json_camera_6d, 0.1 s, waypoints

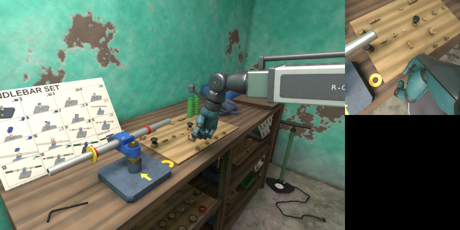R 77 94 744, -45 87 -21, 16 31 94, 5, tips 18 30 104, 18 64 104, 7 36 86, -9 31 78, -18 32 70. Base. Camera 433, 2 -93 -36
{"arm": {"position": [0.077, 0.094, 0.744], "rotation": [-0.876, -0.391, 0.284, 0.163, 0.314, 0.935], "gripper": 0.005, "thumb": [0.018, 0.030, 0.104], "index": [0.018, 0.064, 0.104], "middle": [0.007, 0.036, 0.086], "ring": [-0.009, 0.031, 0.078], "little": [-0.018, 0.032, 0.070]}, "base": [0.000, 0.000, 0.000]}

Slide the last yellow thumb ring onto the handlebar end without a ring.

{"arm": {"position": [0.062, 0.103, 0.739], "rotation": [-0.932, -0.353, 0.082, 0.018, 0.179, 0.984], "gripper": 0.006, "thumb": [0.018, 0.029, 0.104], "index": [0.018, 0.066, 0.105], "middle": [0.007, 0.036, 0.087], "ring": [-0.009, 0.031, 0.078], "little": [-0.018, 0.032, 0.071]}, "base": [0.000, 0.000, 0.000]}
